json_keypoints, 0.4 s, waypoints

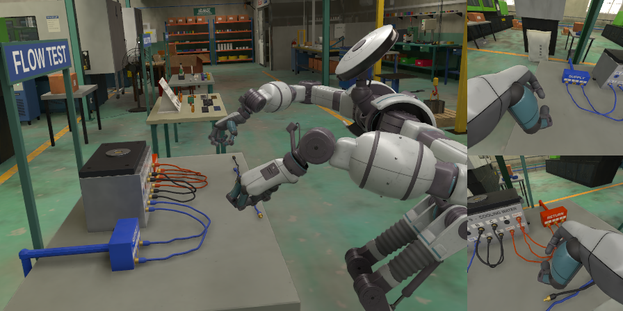R 714 -222 173, 18 54 -82, 89 -45 -11, 9, tips 24 37 133, 26 79 135, 9 54 93. L 568 546 222, 29 -49 -82, -85 -52 1, 9, tips 24 -37 133, 26 -80 135, 8 -54 93. Base. Camera 516 1609 667, 8 -96 -28, -100 -6 -5
{"right": {"points": [692.5, -286.1, 272.0, 700.7, -215.0, 174.6, 726.5, -228.2, 171.5], "thumb": [24.4, 37.1, 133.3], "index": [26.0, 79.1, 135.4], "middle": [8.7, 54.2, 92.9]}, "left": {"points": [532.7, 604.1, 320.9, 555.5, 538.2, 222.1, 580.3, 553.6, 221.9], "thumb": [24.0, -37.3, 133.1], "index": [26.1, -79.6, 135.1], "middle": [8.0, -54.2, 92.6]}, "base": [0.0, 0.0, 0.000]}

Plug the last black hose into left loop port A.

{"right": {"points": [633.3, -317.4, 200.1, 617.0, -250.1, 100.9, 646.6, -250.7, 100.1], "thumb": [24.3, 37.2, 133.3], "index": [25.9, 79.0, 135.4], "middle": [8.7, 54.2, 93.1]}, "left": {"points": [532.9, 604.2, 320.9, 555.4, 538.3, 222.0, 580.4, 553.8, 221.8], "thumb": [23.9, -37.3, 133.1], "index": [25.9, -79.7, 134.9], "middle": [8.0, -54.2, 92.7]}}
